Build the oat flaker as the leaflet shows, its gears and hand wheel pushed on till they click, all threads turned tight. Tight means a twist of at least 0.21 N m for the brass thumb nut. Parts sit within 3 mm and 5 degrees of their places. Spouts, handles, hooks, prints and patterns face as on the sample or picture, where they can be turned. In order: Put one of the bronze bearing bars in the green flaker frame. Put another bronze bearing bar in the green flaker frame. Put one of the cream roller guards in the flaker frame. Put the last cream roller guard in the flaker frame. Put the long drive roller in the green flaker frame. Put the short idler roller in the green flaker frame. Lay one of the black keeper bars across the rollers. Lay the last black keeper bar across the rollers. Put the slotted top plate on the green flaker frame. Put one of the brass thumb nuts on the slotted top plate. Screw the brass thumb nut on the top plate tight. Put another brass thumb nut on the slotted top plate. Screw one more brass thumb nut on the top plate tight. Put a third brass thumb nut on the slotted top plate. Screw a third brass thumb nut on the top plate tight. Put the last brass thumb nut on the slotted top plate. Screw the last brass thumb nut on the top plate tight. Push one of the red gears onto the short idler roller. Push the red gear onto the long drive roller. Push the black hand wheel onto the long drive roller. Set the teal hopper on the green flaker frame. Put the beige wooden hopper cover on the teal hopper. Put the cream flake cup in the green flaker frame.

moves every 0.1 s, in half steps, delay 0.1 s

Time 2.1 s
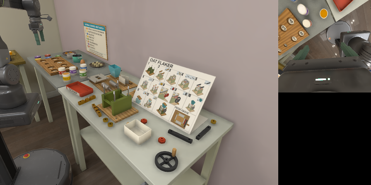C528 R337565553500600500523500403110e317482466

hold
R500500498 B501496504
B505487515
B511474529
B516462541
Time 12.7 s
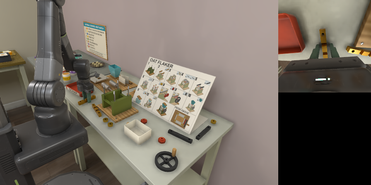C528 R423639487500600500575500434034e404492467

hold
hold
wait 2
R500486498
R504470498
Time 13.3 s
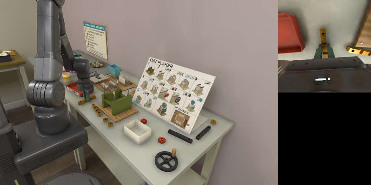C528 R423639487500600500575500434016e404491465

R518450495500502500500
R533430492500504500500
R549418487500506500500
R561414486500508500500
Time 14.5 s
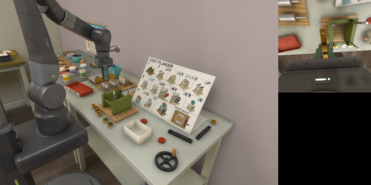C528 R459595476500600501565501424016e403482425

R527510492
R510522497
hold
R500504500
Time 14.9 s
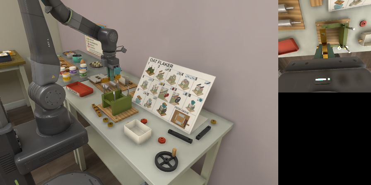C528 R464597474500600501564501423016e406482428

hold
hold
hold
R498500498
R496502498498498498500
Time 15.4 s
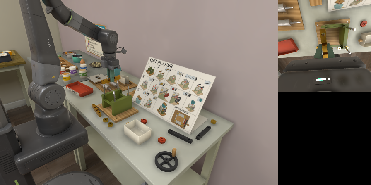C528 R464598474500600501564501423016e406482428

R496504498
R498508500500500500500
R500510500
R500508500
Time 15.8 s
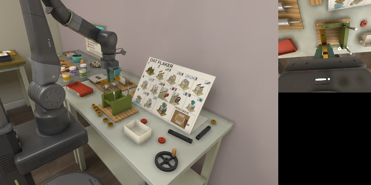C528 R464600474501600500565500424016e407483429

R498508500
R498508498
R500508498
R500508500
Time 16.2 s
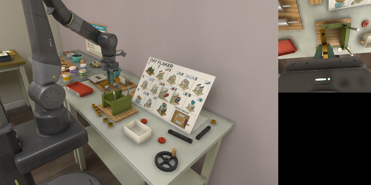C528 R464602474501600500565500424016e408483431

R500508500
R498508500
R498508498
R500508498
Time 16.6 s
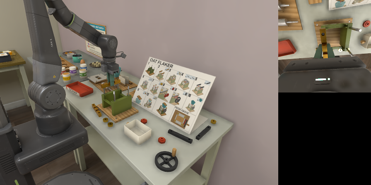C528 R464604474501600500565500424016e409483432

R500508498
R498508500
R498508500
R500508500
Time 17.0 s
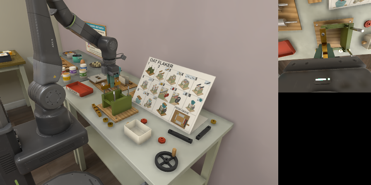C528 R464606474501600500565500424016e410483434

R500510498
R498510498
R498508500
R498508500
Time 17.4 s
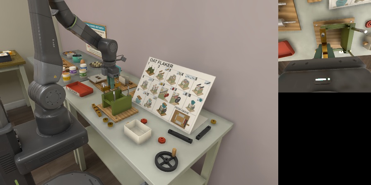C528 R464609474501600500565500424016e412484435

R500508498
R500508498
R500508500
R498508500
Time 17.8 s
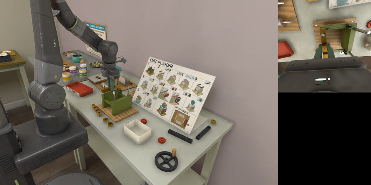C528 R464611474501600500565500424016e413484437

R498508498
R500508498
R500508498
R498508500
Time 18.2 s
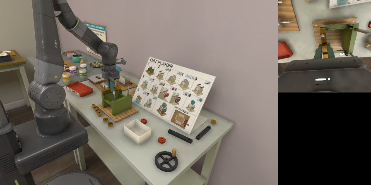C528 R464613474500600500565500424016e414484439

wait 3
R500500498500500500510
R500500498500500500508
hold
hold
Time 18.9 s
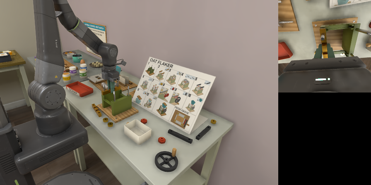C528 R464614474500600500565500424017e415485439

hold
hold
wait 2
R498486500
R498470500500502500500
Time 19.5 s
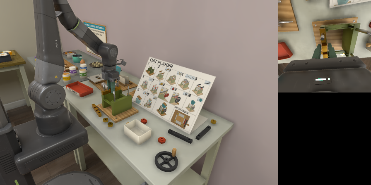C528 R464613474500600500565500424024e414484438

R498452494502514500500
R497440486504528502500
R494440472506546504500
R490450461508558506500
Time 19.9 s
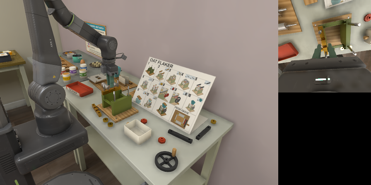C528 R463601470499600503547503412024e406482428

R487464453507564508500
R485476451505566510500
R485488451503564512500
R483498453503564512500
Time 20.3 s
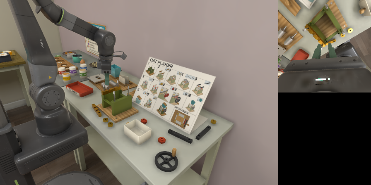C528 R460595460495599510499509400024e397482419

R481508455503564512500
R479514457503564512500
R478524461503564514500
R478534465501564516500
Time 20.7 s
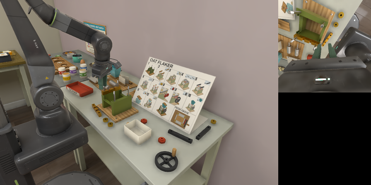C528 R455599450491598516450510414024e392483416

R478548475501562518500
R479560485501560518500
R482572499499546514500
R485580511500530508500
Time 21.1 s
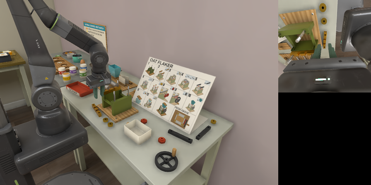C528 R450612447487597521418501443024e402482422

R487580517500514504500
R489574517
R491556513
R496534508
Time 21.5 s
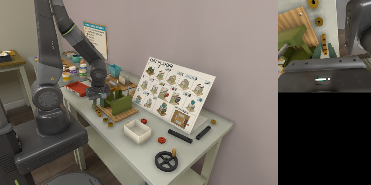C528 R448628450486597522414500449024e421485433

R498516502
hold
hold
hold
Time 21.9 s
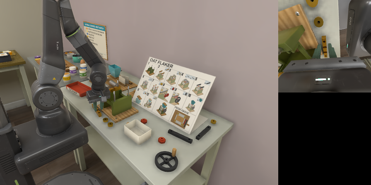C528 R448630451487597522414500448024e424486435

R498508504500502500500
R496520506
R496528508
R496530508
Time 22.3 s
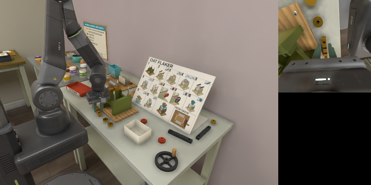C528 R447634452487597522414500449024e429487439

R496526506
R498518504
R498508502
hold
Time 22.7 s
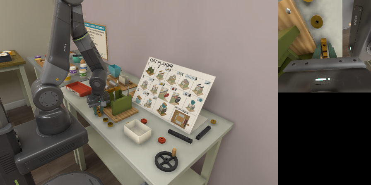C528 R447638453487597522414500449024e435490443

hold
R500500500500500500476
hold
hold
hold
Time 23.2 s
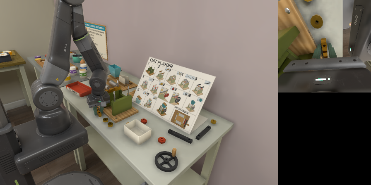C528 R447638453487597522414500449024e435490443

hold
hold
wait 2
R498486500500498500500
R500472500500496498500
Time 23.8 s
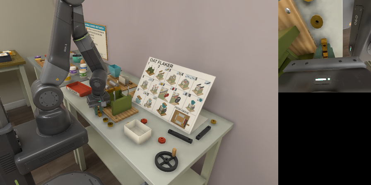C528 R447638453486597522414500449016e433489442

R500450500498484496500
R504430500496468496500
R510418501496452494500
R516416503496442492500
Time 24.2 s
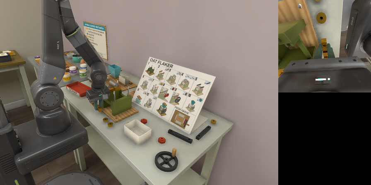C528 R448626453486597517425501434016e415484432

R524418507496438494500
R527426510496436496500
R531434512496434498500
R535438514496434500500
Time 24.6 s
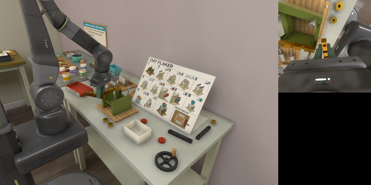C528 R453608454484599507464501407016e404482425

R541442519496434502500
R547448521496434502500
R555456521498436504500
R563462522498436508500
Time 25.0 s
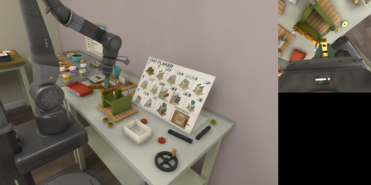C528 R463596458483598495515498401016e408483428

R577474517498436508500
R584486509498442508500
R574502499498456508500
R559514492500472506500
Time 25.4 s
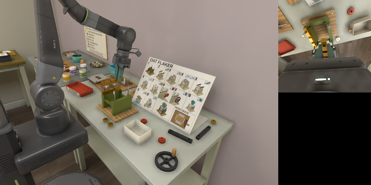C528 R480591461481597485557499418016e422485437

R531520490500486502500
R508522495
R498512498
R498502500
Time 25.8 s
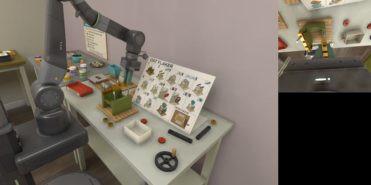C528 R486596460481597483565500424016e427487440

hold
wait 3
R498500498500500502500
R498502498
R498504500
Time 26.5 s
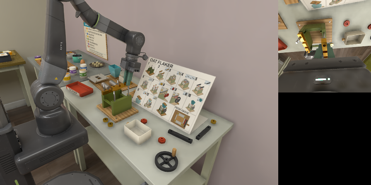C528 R486597460480597483565500424016e427487440

R498506500
R498508500
R498508498
R498508498
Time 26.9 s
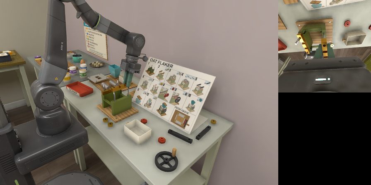C528 R486599460480597483565500424016e428488441

R498506500
R498506500
R498508500
R498508500
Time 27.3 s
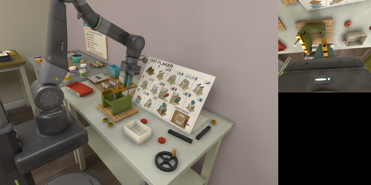C528 R486601460480597483565500424016e429488442

R498506500
R498506498
R498508498
R498508498
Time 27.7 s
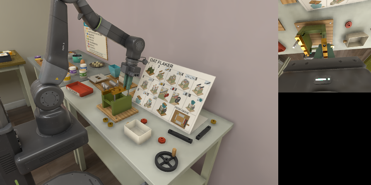C528 R486603460480597483565500424016e430488443

R498508500
R498506500
R498506500
R498506498
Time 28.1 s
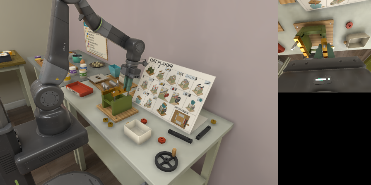C528 R486605460480597483565500424016e432489443

R498508498
R500508500
R500508500
R498506500
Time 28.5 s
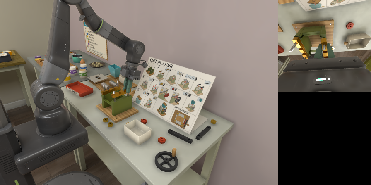C528 R486607460480597483565500424016e433490444

R498506500
R498506500
R498508498
R498508498
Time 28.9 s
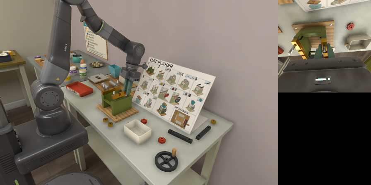C528 R486609460480597483565500424016e434490445

R498508500
R498506500
R498506500
R498508498
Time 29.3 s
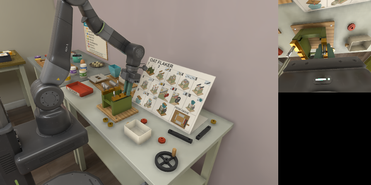C528 R486612460480597483565500424016e435491446

R498508498
hold
hold
R498500500500500500510
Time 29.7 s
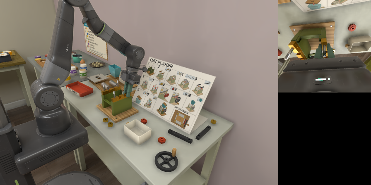C528 R486613460480597483565500424016e436491446

R498500500500500500508
hold
hold
hold
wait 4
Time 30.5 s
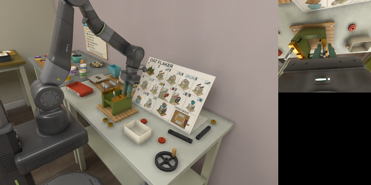C528 R486613460480597483565500424024e436491446

hold
R498484498
R498468498
R498452500
R498440500
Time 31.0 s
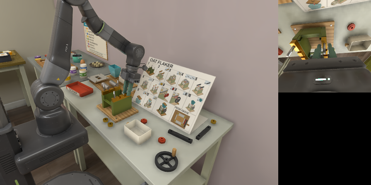C528 R486609460480597483565500424024e432489444

R500436500
R498440504500502500500
R497454524498506498500
R493468548498512496500
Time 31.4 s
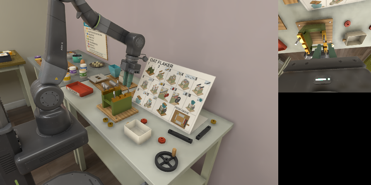C528 R486595461480597484564500423024e426487440

R491484576498522494500
R490496596498530492500
R488506605499536490500
R487510607501540488500
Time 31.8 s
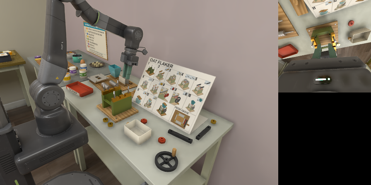C528 R484593479483597485548495413024e426488447

R489514608501544486500
R489518608501546486500
R489522608503548488500
R487522607503550488500
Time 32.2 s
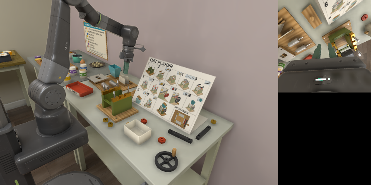C528 R482596503489599489516491402024e428492458

R490524606503550488500
R490528606505548488500
R490530604507546490500
R490532604507546490500
